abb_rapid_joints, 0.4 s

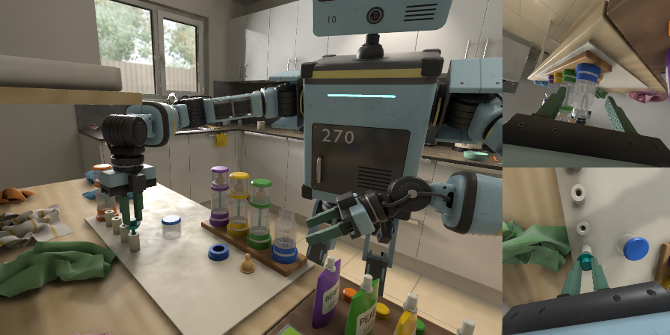R joints 90 52 -81 73 82 -85 -61, 549 -410 96, 1 0 -100, -99 13 -1, 19. L joints 66 41 -83 125 39 -33 20, 371 -23 101, 28 -81 -51, 95 33 0, 72. Torso joints 490. Base. Camera 907 128 380, -83 -49 -25, -51 86 3
T_ROB_R: MoveAbsJ [90.1,51.7,-80.9,73.5,82.1,-85.2,-61.3], vmax, fine, tool0;
T_ROB_R: g_MoveTo 18.8;
T_ROB_L: MoveAbsJ [66.1,40.6,-82.8,124.6,39.0,-33.4,19.9], vmax, fine, tool0;
T_ROB_L: g_MoveTo 72.0;
Set_torso [490.2];
Set_base [0.0,0.0,0.0];

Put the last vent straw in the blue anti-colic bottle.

T_ROB_R: MoveAbsJ [96.3,53.0,-81.1,76.6,84.6,-90.9,-60.0], vmax, fine, tool0;
T_ROB_R: g_MoveTo 14.0;
T_ROB_L: MoveAbsJ [66.1,40.7,-82.7,124.7,39.0,-33.5,19.9], vmax, fine, tool0;
Set_base [0.1,0.0,0.0];
